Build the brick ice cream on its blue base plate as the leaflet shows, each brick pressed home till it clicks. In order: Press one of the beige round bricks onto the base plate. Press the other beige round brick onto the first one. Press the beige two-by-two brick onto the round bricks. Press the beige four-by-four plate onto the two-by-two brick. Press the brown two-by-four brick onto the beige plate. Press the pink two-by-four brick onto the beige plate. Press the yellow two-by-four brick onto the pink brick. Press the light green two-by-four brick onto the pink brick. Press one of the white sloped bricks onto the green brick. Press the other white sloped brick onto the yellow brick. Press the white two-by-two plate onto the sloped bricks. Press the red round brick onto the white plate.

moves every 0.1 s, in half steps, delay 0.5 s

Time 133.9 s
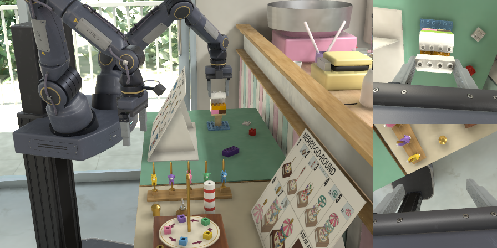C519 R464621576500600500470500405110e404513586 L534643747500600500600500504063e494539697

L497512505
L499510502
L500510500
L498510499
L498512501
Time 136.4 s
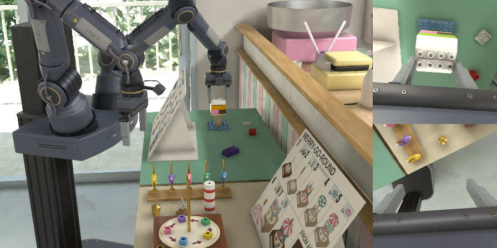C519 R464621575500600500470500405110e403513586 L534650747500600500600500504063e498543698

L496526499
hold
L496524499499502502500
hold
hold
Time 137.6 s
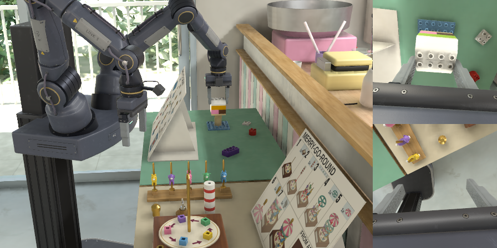C519 R463622575500600500470500405110e404513586 L534651747500600500600500503063e499543698

hold
hold
hold
L498484501
L500468500
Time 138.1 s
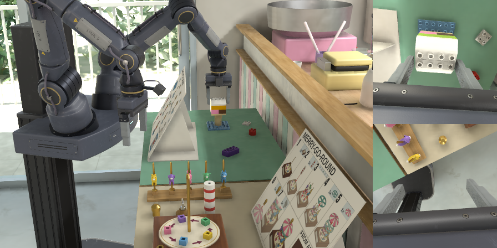C519 R464621575500600500470500405110e403513587 L534651748500600500600500503073e498543698

L509450501500504500500
L525444505500512500483
L555460515500526500500
L585486524500540500500e534538529
L604512531500550500500e551562543
L607532530500550500500e555578550
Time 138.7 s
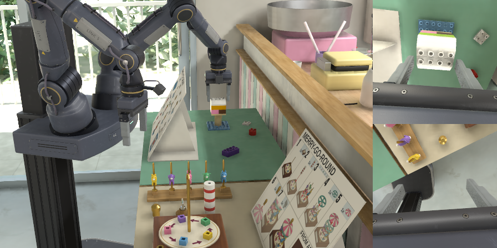C519 R464621576500600500470500405110e403513586 L534647748500600500600500503073e497541698

L591564524499544498500
L572596518499534498500
L541610510499520498500
L516606504
L500578500
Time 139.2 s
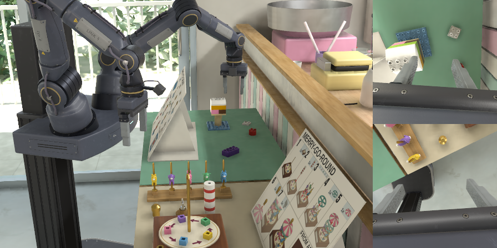C519 R464621575500600500470500405110e404513586 L554642753499600500596501472056e501546704

L498544499
L498516501
hold
hold
hold
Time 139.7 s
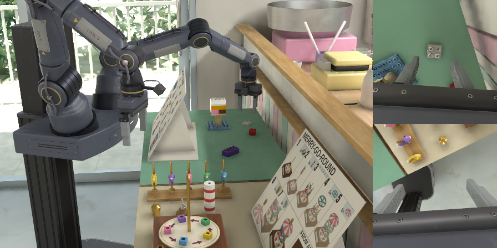C519 R464621576500600500470500405110e403513587 L567667756499600500588501452056e512569714

hold
hold
L498498499
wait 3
L496510499
L496520499500498500500
L496530501e504524499
L498534501e506530498
L496528501
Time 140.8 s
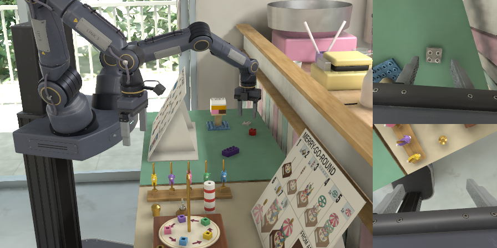C519 R464621576500600500470500405110e403513587 L567670756500600500588500453056e513572715

L498516501
L498504501
hold
L498498499500498500460
L499498498500498500460
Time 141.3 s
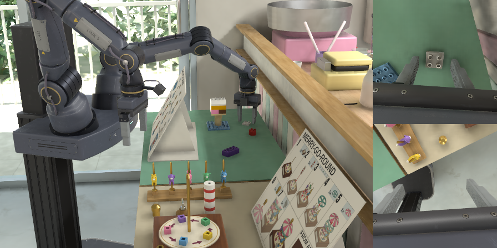C519 R464621576500600500470500405110e403513586 L566677756499600500588500453056e514576715

L498498501500500500460
hold
L498498501
L499500498499500498460
hold
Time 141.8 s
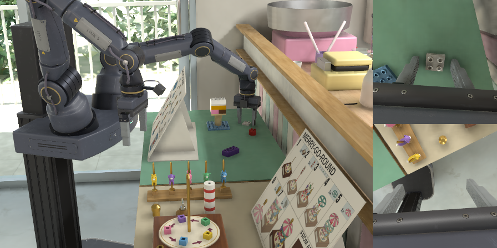C519 R464621576500600500470500405110e404513586 L566679756500600500589500454056e514578715

hold
L498500501
hold
hold
hold
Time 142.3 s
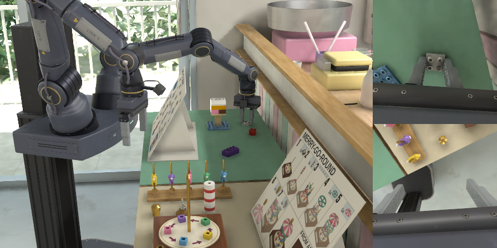C519 R464621576500600500470500405110e404513586 L566679756500600500589500454031e514578715

hold
L496488501
L494470500500504500500
L482434497500516500500
L467402494500530500500
L449382491500544500500e463392476
L438380490501554502500
L432384490501562502500
L432404490501562502500
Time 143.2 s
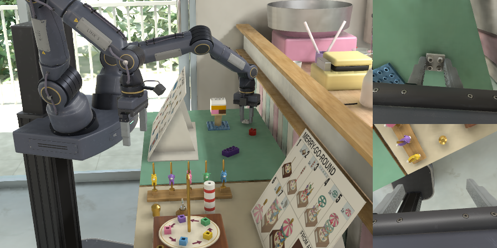C519 R464621576500600500469500405110e404513586 L566675756500600500588500452031e514575715

L432436490501562502500
L434472489501560502500
L436498490500558500500
L441510491500554500500
L458510494500538500500
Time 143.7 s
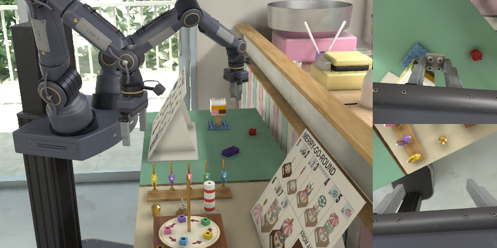C519 R464621576500600500470500405110e403513586 L552646753500600500558500418031e503548710

L475508495500522500500
L489504499500508500500
hold
hold
L498498501500500500500
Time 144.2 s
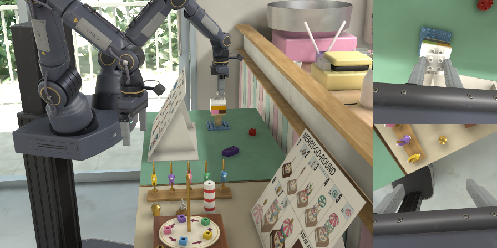C519 R464621576500600500470500405110e404513586 L536642751500600500510500400031e490532713

hold
L496504501501500502500e508508491
L496508501499498502500
L498512501
L499512502
L498512501
L498510499
